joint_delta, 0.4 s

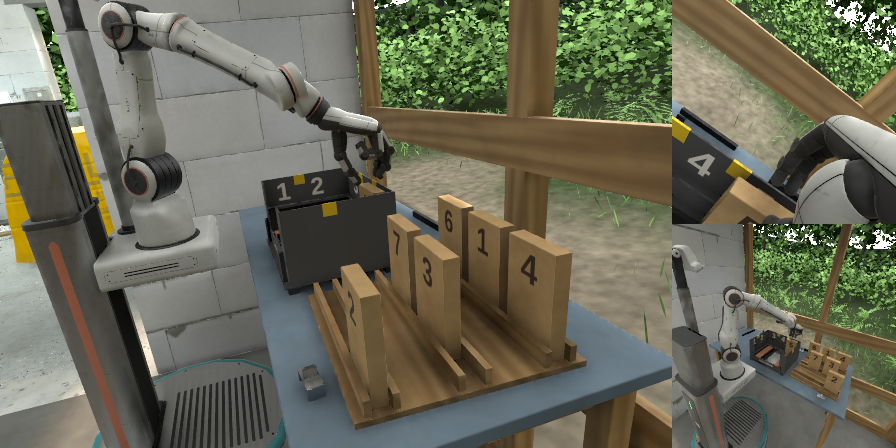R joints 32 0 120 47 35 -85, 590 -193 250, 18 1 -98, 98 3 18, 36, tips 22 38 177, 33 95 178, 9 95 178, -14 57 88, -31 56 81. Torso joints 470. Base. Camera 272 -1166 475, 21 92 -32, 96 -26 -11

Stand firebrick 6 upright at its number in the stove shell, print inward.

R548628328442571500507t500497500i500503500m500503500r500500505l501500503 B500500500
